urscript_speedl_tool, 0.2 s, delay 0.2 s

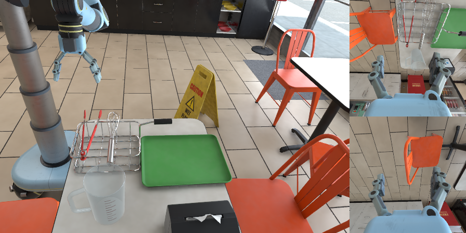R -845 418 540, 0 100 0, 99 0 13, 104. L -276 412 676, 3 98 -18, 99 -1 13, 104. Camera 1509, 5 62 79, 100 -9 0

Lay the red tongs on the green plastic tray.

speedl(in_tool([0.003, 0.000, 0.122, 0.00, 0.00, 0.00]), a=5) # right
rq_move(0) # right
speedl(in_tool([0.021, -0.001, 0.115, 0.00, 0.00, 0.00]), a=5) # left
rq_move(0) # left
